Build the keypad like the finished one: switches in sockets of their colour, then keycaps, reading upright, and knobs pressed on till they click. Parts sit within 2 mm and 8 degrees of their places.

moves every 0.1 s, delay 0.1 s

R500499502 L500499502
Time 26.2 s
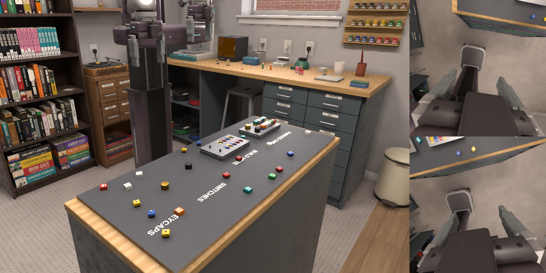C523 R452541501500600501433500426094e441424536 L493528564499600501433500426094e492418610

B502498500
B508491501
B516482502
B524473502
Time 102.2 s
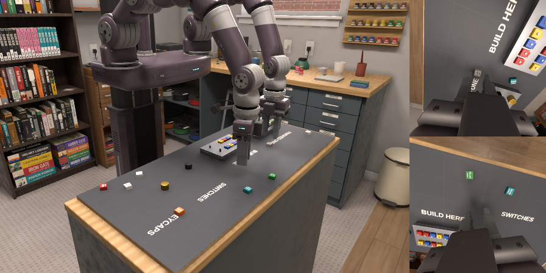C523 R527596427500600501459501409027e488489453 L554598480500600500415500552027e531482513

R502500459499526500500
R501500473499517500500
R500500484499510500500
R500500493499505499500
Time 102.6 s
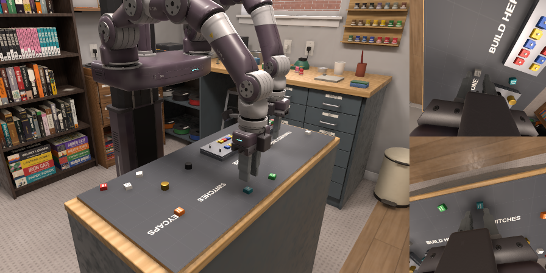C523 R528597412499600501432500427027e487496447 L554598480500600500415500552027e531482513

hold
hold
hold
hold
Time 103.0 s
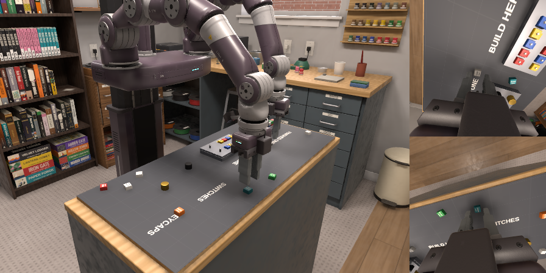C523 R528597410500600500430500429027e487496447 L554598480500600500415500552027e531482513

hold
R500499502 L500499501
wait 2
L500500501
hold
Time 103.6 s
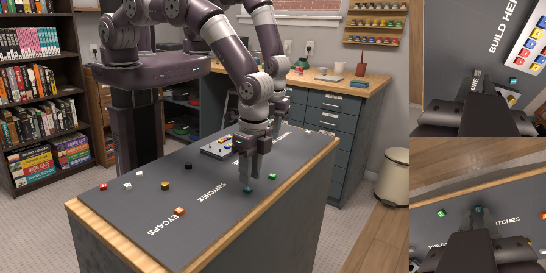C523 R528597410500600500430500429027e487496447 L554598480500600500415500552027e532482513

L500499501
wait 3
L499504501500501499500
L499509501500502499500
L499515501
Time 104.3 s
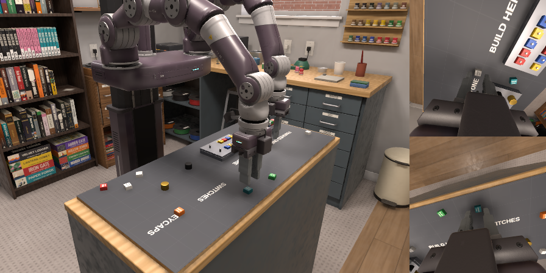C523 R528597411500600500430500429027e487496447 L554599481500600500415500553027e532483512

L500518501
L500515501
L500508501
L499503501
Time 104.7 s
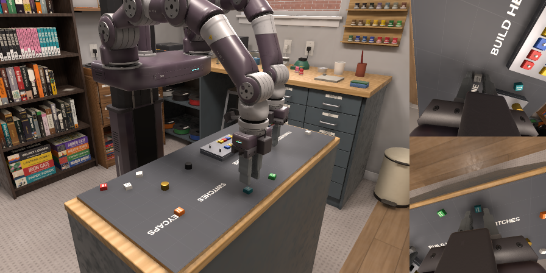C523 R529597410500600500430500429027e487496447 L555606481500600500415500553027e533488511

L499500501
hold
hold
hold
L500499501500500500473
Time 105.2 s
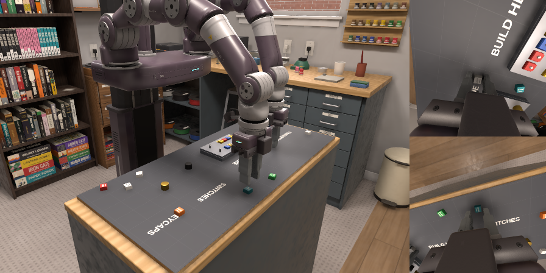C523 R528597410500600500430500429027e487496447 L554606481500600500415500553027e533488511

hold
hold
hold
L499496501
L499490501
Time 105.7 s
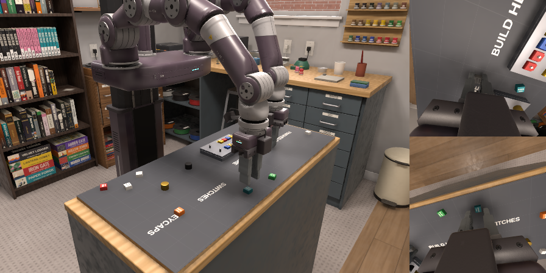C523 R528597410500600500430500429027e487496447 L555606481500600500415500553017e533488511

L496482500
L490476498500501500500
L479476494500503500500
L466483490500504501500
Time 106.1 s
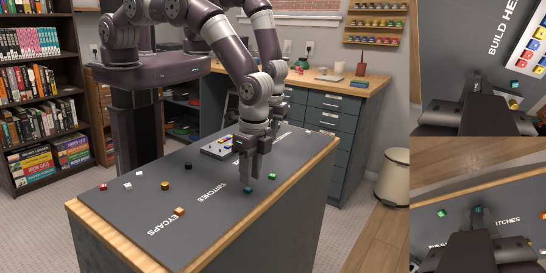C523 R529597411500600500430500429027e487496447 L552598480501600500416501554017e529481512

L454490486500505501500
L447496483500505501500
L447499483500505500500
L455500486500504501500
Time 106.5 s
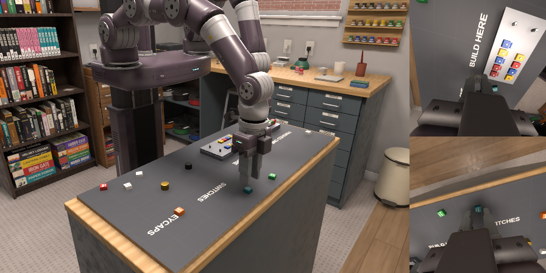C523 R528597410500600500430500429027e487496447 L533595473501600500420500560017e516478507

L466500490500503501500
L479500494500502501500
L489499497
L496499499499501500500
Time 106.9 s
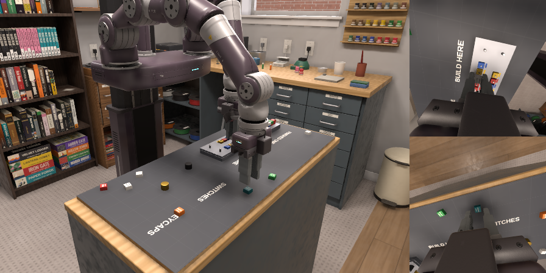C523 R528597410500600500430500429027e487496447 L521595469500600501422500563017e510478505

hold
hold
hold
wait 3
R500504501500499500500 L499501502
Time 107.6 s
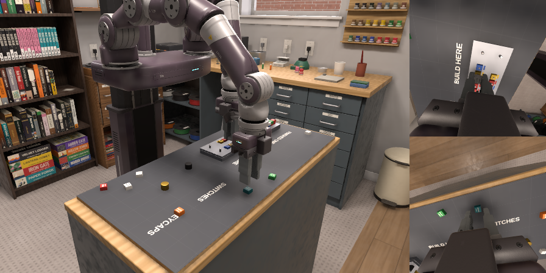C523 R528597410500600500430500429027e487496447 L520595469500600500423500564017e510478505

R500510501 L499504502
R500516501500499500500 L500507502
R500518501 L500508501
R499514501 L500507501
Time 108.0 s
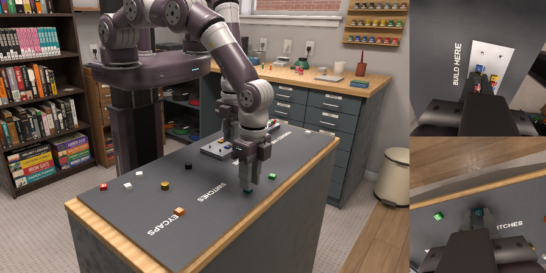C523 R529602410500600500431500428027e488500446 L520597469500600500423500564017e510479505

R499508502 L499506501
R500502501 L499504501
hold
hold
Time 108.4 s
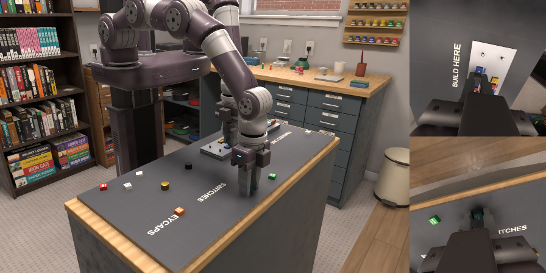C523 R528605410500600500431500428027e488503446 L520599469501600500423501564017e510481504

L500505502
L500507501
L500509501
L500510501
L500511501
